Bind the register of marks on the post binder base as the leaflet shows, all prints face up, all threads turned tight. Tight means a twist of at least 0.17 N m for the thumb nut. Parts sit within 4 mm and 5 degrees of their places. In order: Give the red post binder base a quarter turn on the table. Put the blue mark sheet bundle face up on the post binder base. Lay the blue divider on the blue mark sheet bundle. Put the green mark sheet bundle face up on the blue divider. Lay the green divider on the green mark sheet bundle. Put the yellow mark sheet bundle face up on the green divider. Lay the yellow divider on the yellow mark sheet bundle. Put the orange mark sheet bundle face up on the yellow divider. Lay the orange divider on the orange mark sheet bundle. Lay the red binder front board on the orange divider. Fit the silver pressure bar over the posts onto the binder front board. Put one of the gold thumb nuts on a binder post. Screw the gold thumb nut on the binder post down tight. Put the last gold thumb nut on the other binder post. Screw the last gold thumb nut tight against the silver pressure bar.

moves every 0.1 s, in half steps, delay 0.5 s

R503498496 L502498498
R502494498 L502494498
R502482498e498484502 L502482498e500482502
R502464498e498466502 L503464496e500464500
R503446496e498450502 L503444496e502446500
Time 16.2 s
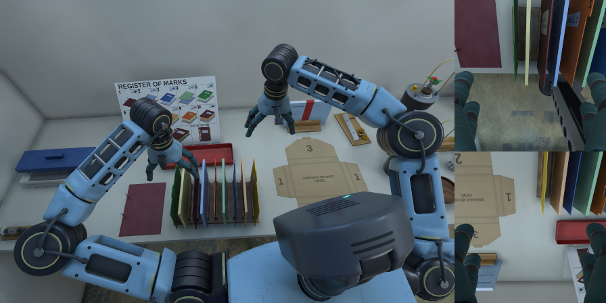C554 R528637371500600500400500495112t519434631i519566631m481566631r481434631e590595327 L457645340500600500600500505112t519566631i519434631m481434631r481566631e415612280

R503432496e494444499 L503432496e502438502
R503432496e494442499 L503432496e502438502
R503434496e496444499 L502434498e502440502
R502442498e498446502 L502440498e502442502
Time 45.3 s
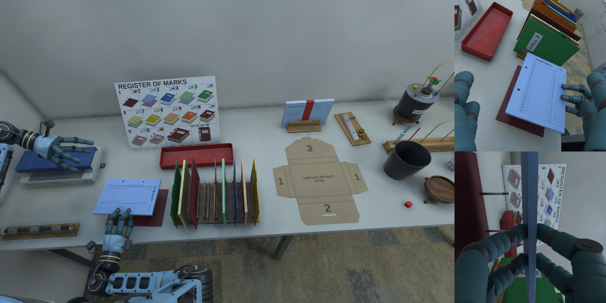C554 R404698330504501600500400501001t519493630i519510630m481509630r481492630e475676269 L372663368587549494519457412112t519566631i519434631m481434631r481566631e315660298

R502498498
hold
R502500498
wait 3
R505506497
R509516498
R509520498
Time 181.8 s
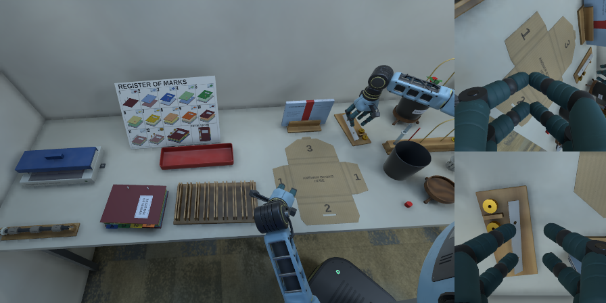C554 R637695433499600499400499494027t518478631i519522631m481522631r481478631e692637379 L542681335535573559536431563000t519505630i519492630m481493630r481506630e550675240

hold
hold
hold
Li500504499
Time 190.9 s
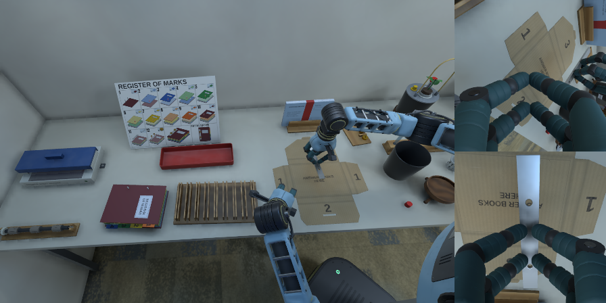C554 R578691380500600500401500488003t518490629i519509629m481509629r481490630e654648376 L542681335535573559536431563000t519505630i519492630m481493631r481507630e550675240

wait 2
B501501500
B502505499
B505510498
B508516496
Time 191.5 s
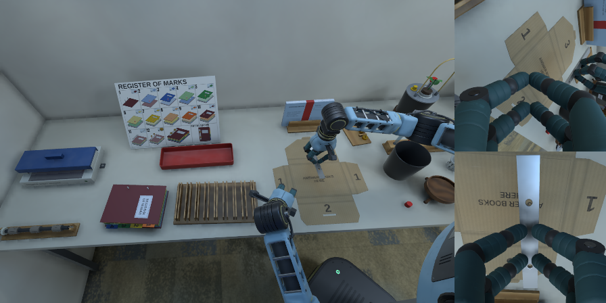C554 R578691380499600500401500488003t518490629i519509629m481509629r481490630e654648376 L542681335535573559536431563000t519505630i519492631m481493631r481507630e550675240

B511522495
B513528494
B515532494
B517537492
B520541491
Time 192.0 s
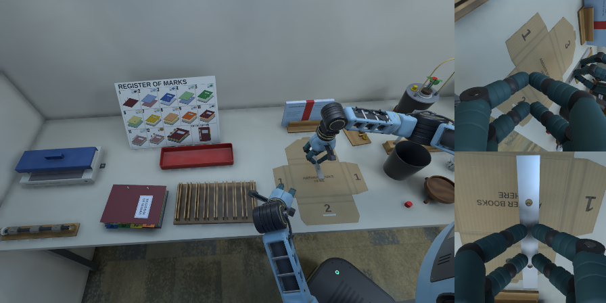C554 R577691380499600500401499489003t518490629i519509629m481509629r481490630e651648375 L540681335535573559536432563000t519505630i519492631m481493631r481507630e546675239

B523546490
B524550490
B526554489
B528556488
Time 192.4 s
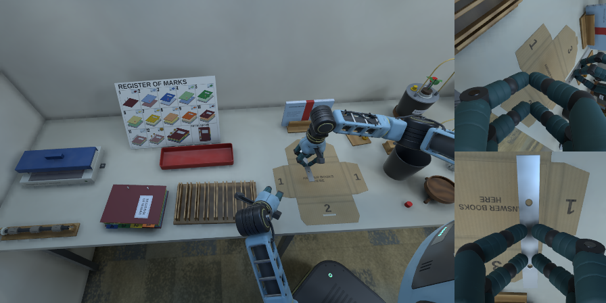C554 R565691376499600500400499491003t518490629i519509629m481509629r481490630e639648370 L528681332536573558537431562000t519505630i519492631m481493631r481507630e532675236

B529559487
B530562487
B531564486
B532566486
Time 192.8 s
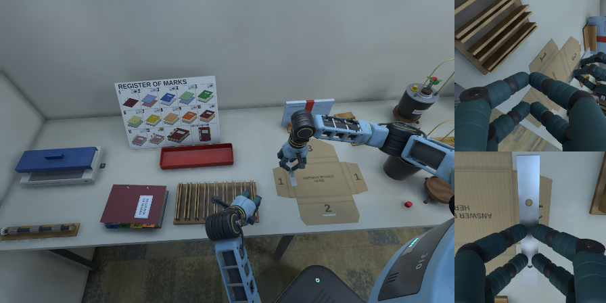C554 R548691372499600500400499494003t518490629i519509629m481509629r481490630e620648363 L509681329538573557539432561000t519505630i519492631m481493631r481507630e509675232

B533567486
B533568486
B533567485
B533567485
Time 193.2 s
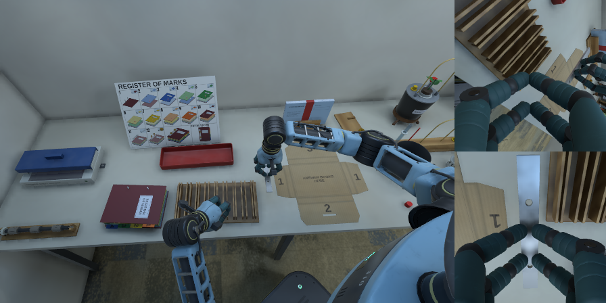C554 R525691366499600500400499497003t518490629i519509629m481509629r481490630e597648354 L484681325540573556542431560000t519505630i519492631m481493631r481507630e480675229

B533567486
B532566486
B532564487
B531562487
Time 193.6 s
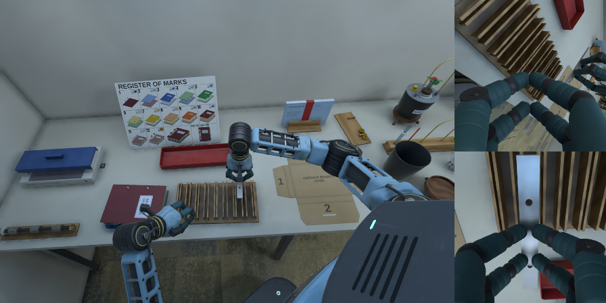C554 R499691361500600500400500502003t518490629i519509629m481509629r481490630e570648346 L456681321542573554544431558000t519505630i519492631m481493631r481507630e448675226

B529559487
B527556488
B526553489
B524550489
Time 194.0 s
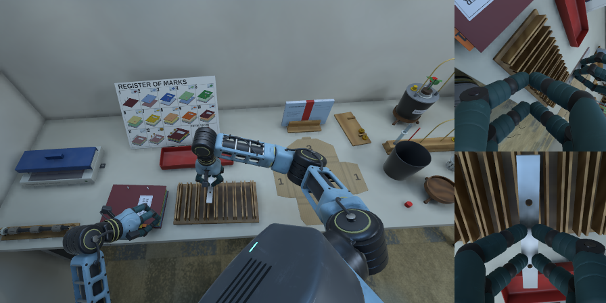C554 R473691357500600500400500506003t518490629i519509629m481509629r481490630e544648340 L429681320545573552546431556000t519505630i519492631m481493631r481507630e417675224

B522546490
B520541491
B518536493
B515532493
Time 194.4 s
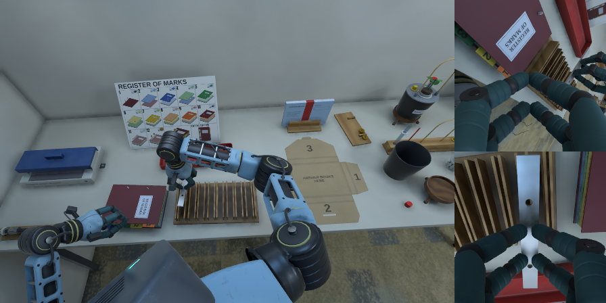C554 R450691355500600500400500510003t518490629i519509629m481509629r481490630e521648335 L404681319546573551548431554000t519505630i519492631m481493631r481507630e390675224

B512527494
B510521495
B508515497
B505510498
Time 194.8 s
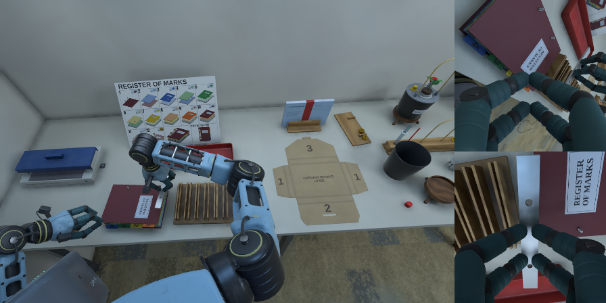C554 R432691354500600500401500512003t518490629i519509629m481509629r481490630e504648332 L386681319548573549550431553000t519505630i519492631m481493631r481507630e370675224

B502505499
hold
hold
hold
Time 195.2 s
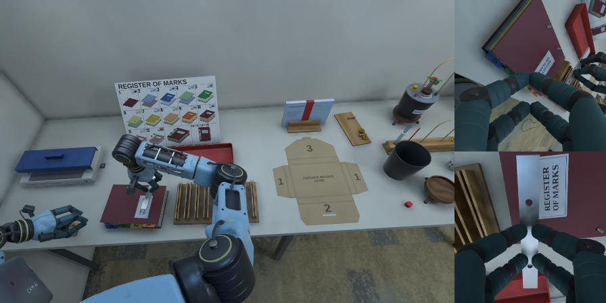C554 R423691353500600501401500514003t518490629i519509629m481509629r481490630e495648330 L376681319549573549551431552000t519505630i519492631m481493631r481507630e359675225

hold
hold
hold
hold
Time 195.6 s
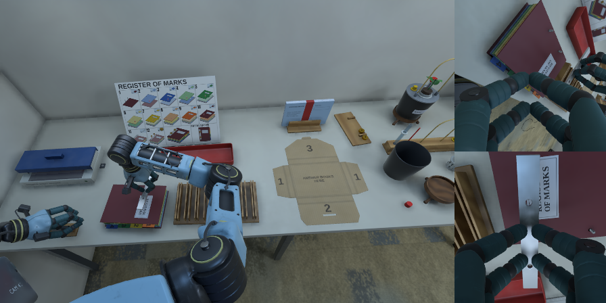C554 R421691353500600500401500514003t518490629i519509629m481509629r481490630e494648330 L374681319549573548551431552000t519505630i519492631m481493631r481507630e358675225

R498496498500516500500
R494494499500532500500
R490492498500544500500 Li500504498
R488492500500548500500
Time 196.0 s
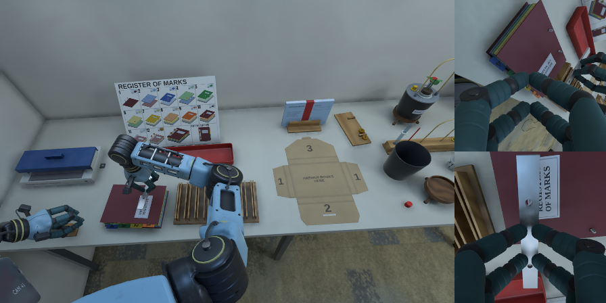C554 R421691353500600500401500514003t518490629i519509629m481509629r481490630e494648330 L374681319549573548551431552000t519505630i519492631m481493631r481507630e358675225

R488492498500550500500
R490492498500550500500
R490492498500550500500
R488490498500550500500
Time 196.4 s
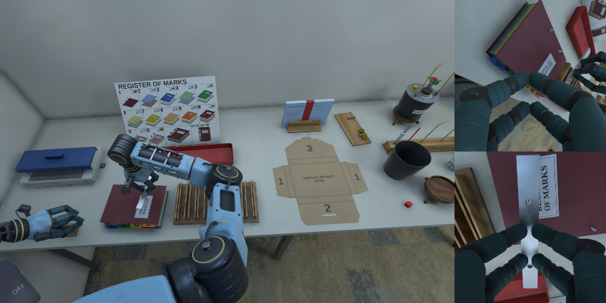C554 R421691353500600500403500524003t518490629i519509629m481509629r481490630e493649330 L374681319549573548551431552000t519505630i519492631m481493631r481507630e358675225

R488490500502550500500
R488490500502550500500e487492503
R490492498500550500500e491486506
R490492498500550500500e491488506 Li500503499
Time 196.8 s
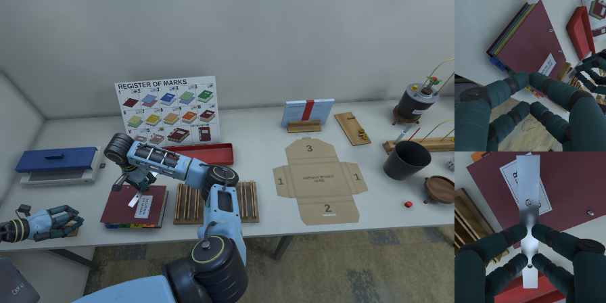C554 R419689353500600500413500550003t518490629i519509629m481509629r481490630e490650329 L374681319549573548551431552000t519505630i519492630m481493631r481507630e358675225

R490492500500550502500
R490490500500550502500
R490490500500550500500
R490490498500550500500e487488505
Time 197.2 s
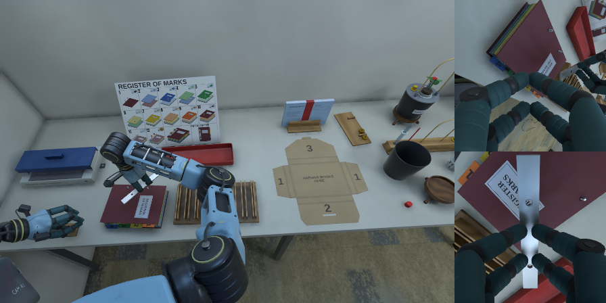C554 R417688353500600501431500572003t518490629i519509629m481509629r481490630e487649329 L374681319549573548551431552000t519505630i519492630m481493631r481507630e358675225

R488492498500550500500e489484506
R490492498500550500500
R490492500500548500500
R490500498500548500500
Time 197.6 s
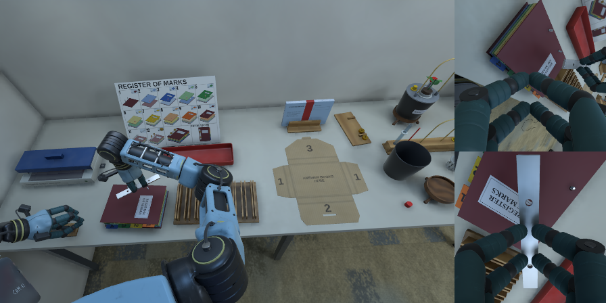C554 R415687353500600500454500589003t518490629i519509629m481509629r481490630e485649329 L374681319549573548551431552000t519505630i519492631m481493631r481507630e358675225

R490528498502542500500
R494562499502534500500
R496586499
R500592498
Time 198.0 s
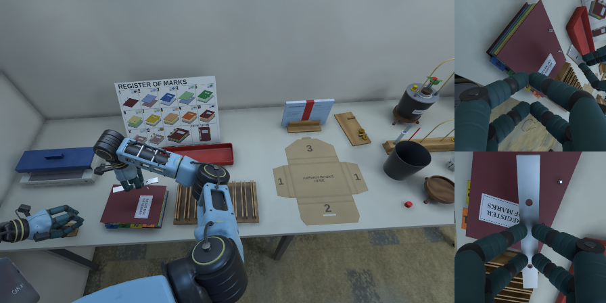C554 R413686353500600500481500598003t518490629i519509629m481509629r481490630e484647330 L374681319549573548551431552000t519505630i519492631m481493631r481507630e358675225

R501568496
R503538496
hold
hold
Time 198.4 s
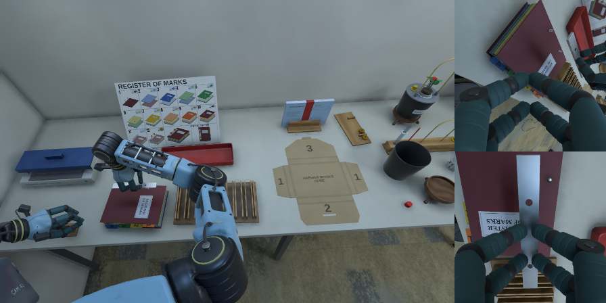C554 R411691353500600500504500600003t518490629i519509629m481509629r481490630e482650328 L374681319549573548551431552000t519505630i519492631m481493631r481507630e358675225

hold
hold
R485498505
R470498508498500502500
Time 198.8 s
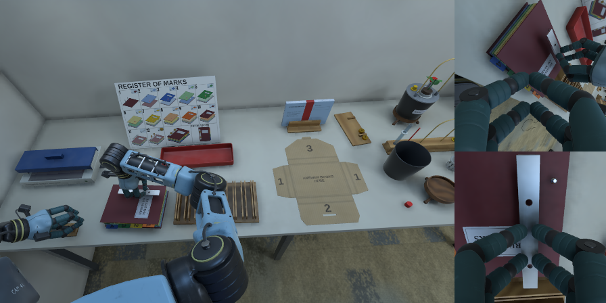C554 R411702353500600500506500600003t518490629i519509629m481509629r481490630e483653326 L374681319549573548551431552000t519505630i519492631m481493631r481507630e358675225

R470498508
hold
hold
hold
hold
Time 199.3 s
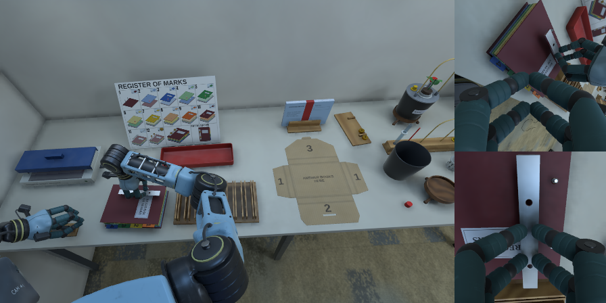C554 R410702354500600500506500600003t518490629i519509629m481509629r481490630e480653326 L374681319549573548551431552000t519505630i519492631m481493631r481507630e358675225

hold
R502500511
R504500521
R504498531502498498500
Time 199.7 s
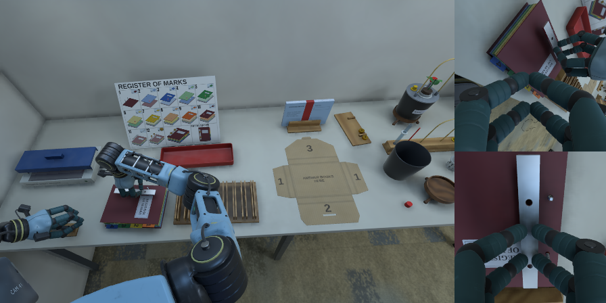C554 R407702355500600499506501600003t518490629i519509629m481509629r481490630e478652326 L374681319549573548551431552000t519505630i519492631m481493631r481507630e358675225

R503498533
R501500523
R501502513
R502504502
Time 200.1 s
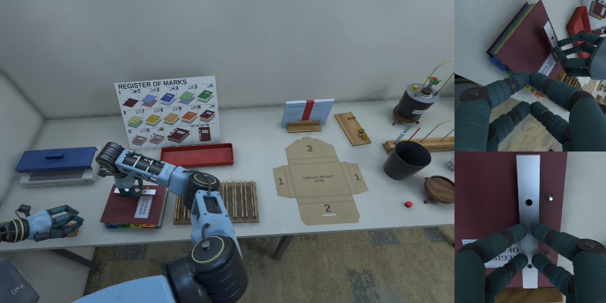C554 R407702355500600499506501600003t518490629i519509629m481509629r481490630e477652326 L374681319549573548551431552000t519505630i519492631m481493631r481507630e358675225

R502506500
R500508498
R500510498
R501514496
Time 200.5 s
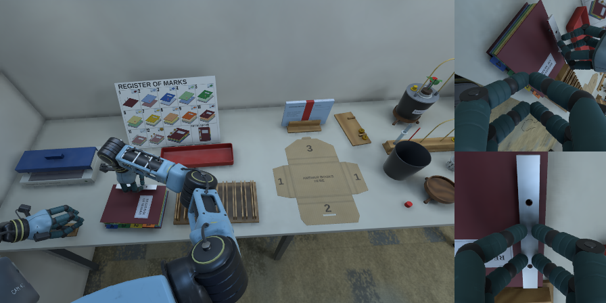C554 R407702360500600500505500600003t518490629i519509629m481509629r481490630e476650326 L374681319549573548551431552000t519505630i519492631m481493631r481507630e358675225

R503516496
R502518498
R502516498
R502512498
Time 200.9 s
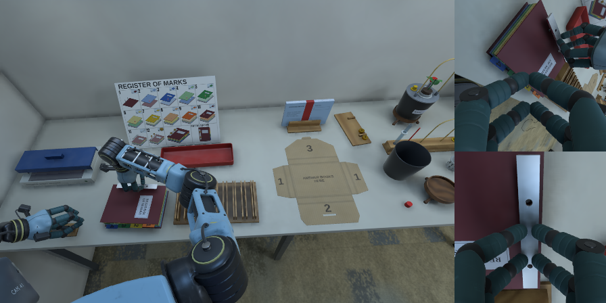C554 R407704361500600500505500600003t518490629i519509629m481509629r481490630e475650326 L374681319549573548551431552000t519505630i519492631m481493631r481507630e358675225

R502506498
hold
Lt500497499
hold
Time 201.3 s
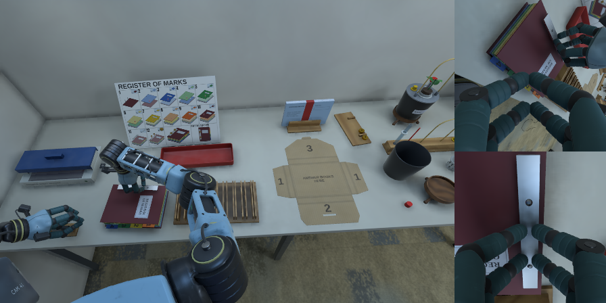C554 R407707361500600500505500600003t518490629i519509629m481509629r481490630e475651325 L374681319549573548551431552000t519505630i519492631m481493631r481507630e358675225

Li500504498
Rt500505498i500492496m500491496r500510496 Lt500498499
Rt500498500i500500499m500500499r500501499
Rt500491501i500510501m500510501r500491501
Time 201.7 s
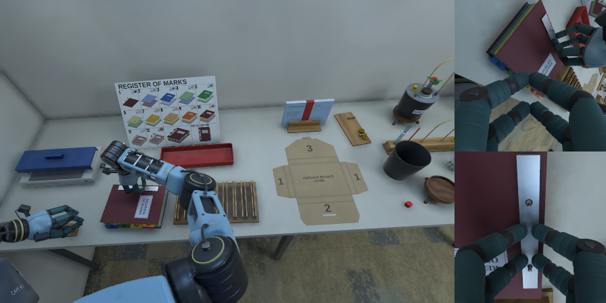C554 R407707361500600500505500600003t518490629i519509629m481509629r481490630e475651325 L374681319549573548551431552000t519505630i519492630m481493631r481507630e358675225

Rt500488502i500513503m500513502r500488502
Rt500487502i500513502m500514502r500486502
Rt500493501m500508501r500488501
Rt500498500i500503500r500495500
Rm500501500r500499500
R502492498t500498500i500503500m500503500r500499500
R502482498 Li500503499
R500468498
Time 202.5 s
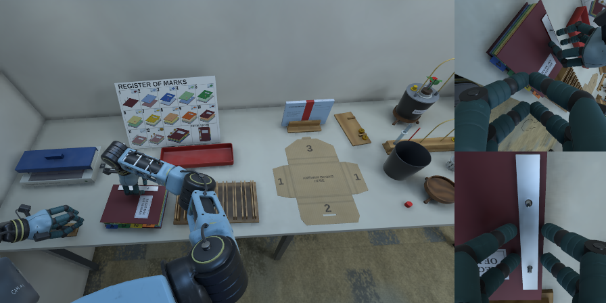C554 R407708361500600500505500600028t518477631i519522631m481522631r481477631e475652325 L374681319549573548551431552000t519505630i519492630m481493631r481507630e358675225

R500458498
R503450496500476500500
R507448495500436500500e512474519
R517450489500396500500
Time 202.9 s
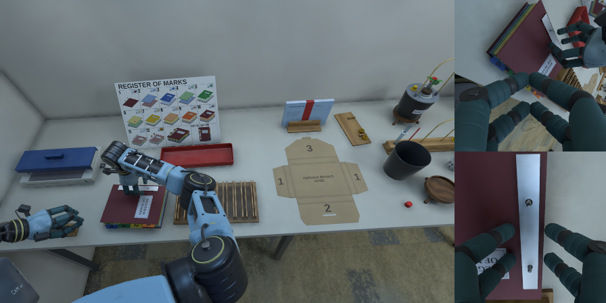C554 R407707361500600500505500600032t518475631i519524631m481524631r481475631e475651325 L374681319549573548551431552000t519505630i519492630m481493631r481507630e358675225

R530456484500374500500
R542464476498364500500
R551472472498362500500
R556478469498360500500
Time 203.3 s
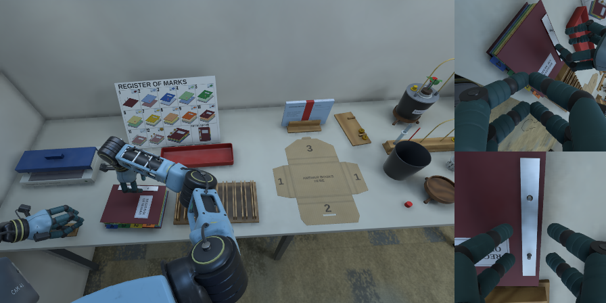C554 R407700360500600501493499600034t518475631i519525631m481525631r481475631e476649327 L374681319549573548551431552000t519505630i519492630m481493631r481507630e358675225

R560482467498360498500
R551486472498384498500
R533492480498426498500
hold
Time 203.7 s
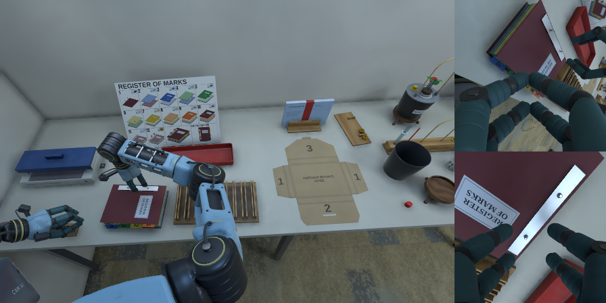C554 R413693358499600501429499570034t518475631i519525631m481525631r481475631e484646330 L374681319549573548551431552000t519505630i519492630m481493631r481507630e358675225

hold
hold
hold
hold
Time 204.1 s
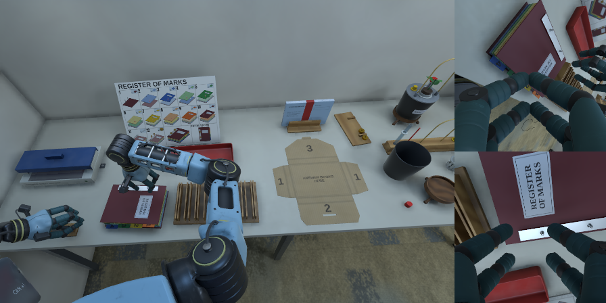C554 R421691353500600501401500511034t518475631i519525631m481525631r481475631e494645332 L374681319549573548551431552000t519505630i519492630m481493631r481507630e358675225

B499497501
B496492501
B493487502
B491481503
B488476505
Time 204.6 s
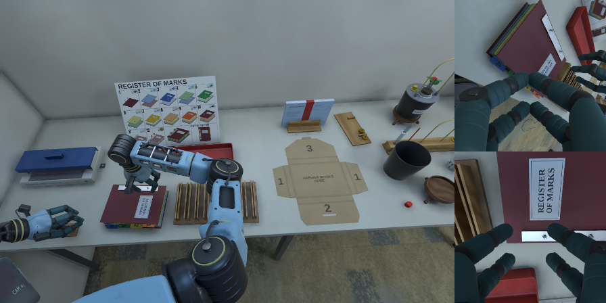C554 R421691353500600500400500506034t518475631i519525631m481526631r481475631e494645332 L374681319549573548551431552000t519505630i519492630m481493631r481507630e358675225

B485470506
B483465506
B481461507
R504498499 B479457508
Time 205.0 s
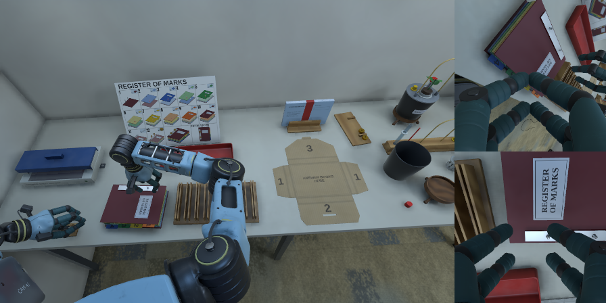C554 R424691353501600500400501505034t518475631i519525631m481526631r481475631e499645332 L378681319549573549551431552000t519505630i519492630m481493631r481507630e364675224

B477452509
B475448509
B473445509
B472442510
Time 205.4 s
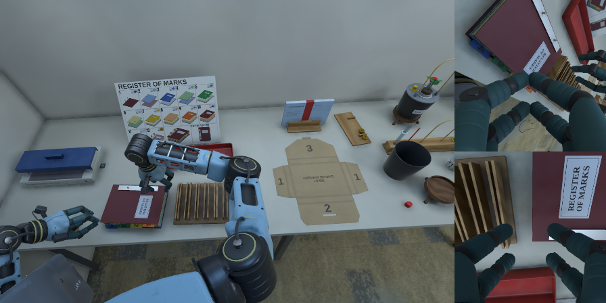C554 R437691354500600500400500504034t518475631i519525631m481526631r481475631e513645334 L391681319548573549550431553000t519505630i519492630m481493631r481507630e380675224

B471439511
B470436512
B469435512
B468434512
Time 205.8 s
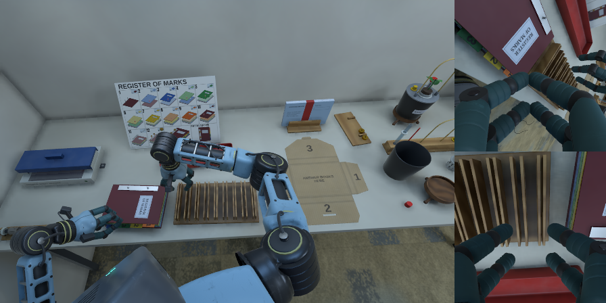C554 R457691355500600500400500501034t518475631i519525631m481526631r481475631e534645338 L412681319546573551548431554000t519505630i519492630m481493631r481507630e404675224

B467433512
B467432512
Lt500499499 B468432512
B468432512
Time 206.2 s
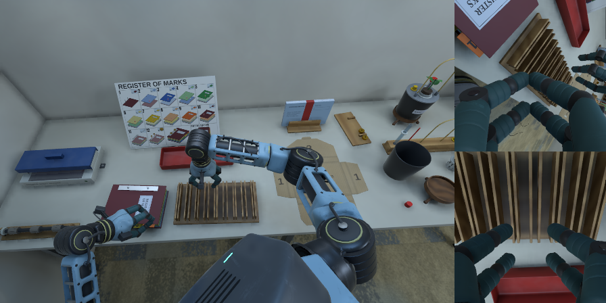C554 R482691357500600500400500498034t518475631i519525631m481526631r481475631e560645343 L438681320545573552547431556000t519505630i519492630m481493631r481507630e433675224

Lr500496499 B468433512
B469435512
B470437511
B470439511
